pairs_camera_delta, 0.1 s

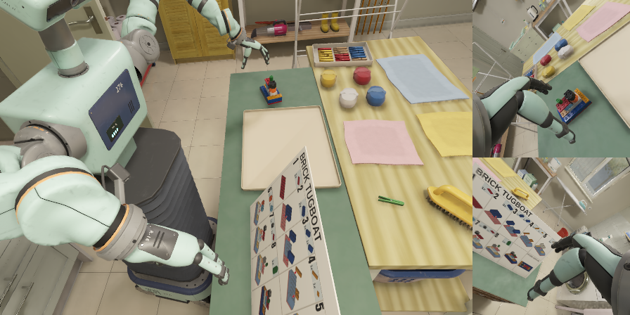R -67 160 402, 11 66 74, 97 9 -22, 81, tips 13 -10 103, 18 89 104, 3 90 105. L 75 -373 1095, 11 67 74, -97 24 -7, 81, tips 13 11 103, 20 -89 104, 6 -90 105. Base. Camera 748, -11 -67 -74

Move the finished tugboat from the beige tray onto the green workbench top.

done
